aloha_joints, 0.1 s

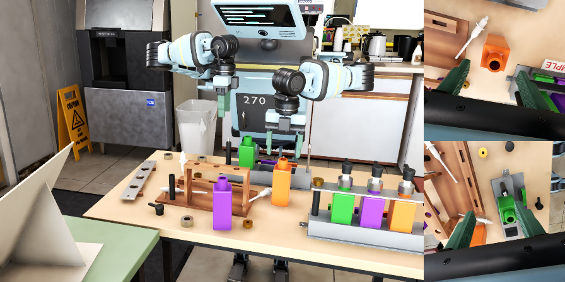R joints 135 26 -87 94 106 -99 -19, 500 -100 252, 0 0 -100, -100 2 0, 62. L joints 128 16 -94 64 -81 92 -135, 620 107 173, 0 0 -100, 5 100 0, 74. Torso joints 382. Base. Camera 1664 152 576, -91 -23 -34, -24 97 0
[2.233, 0.281, -1.642, 1.120, -1.421, 1.613, -2.356, 0.67, 2.358, 0.458, -1.513, 1.639, 1.845, -1.733, -0.339, 0.57, 0.382, 0.000, 0.000, 0.000]

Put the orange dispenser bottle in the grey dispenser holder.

[2.209, 0.287, -1.649, 1.133, -1.434, 1.587, -2.338, 0.67, 2.358, 0.458, -1.513, 1.639, 1.845, -1.733, -0.340, 0.57, 0.382, 0.000, 0.000, 0.000]
